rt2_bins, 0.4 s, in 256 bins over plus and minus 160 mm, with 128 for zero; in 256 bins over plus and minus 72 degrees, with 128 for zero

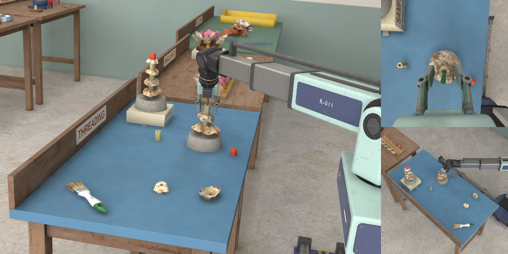R 578 -679 146, 4 -44 -90, -100 -10 0, 45. Base. Camera 299 1162 730, 17 -93 -33, -98 -20 7

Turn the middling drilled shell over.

0 124 149 140 131 128 127 33 128 128 128
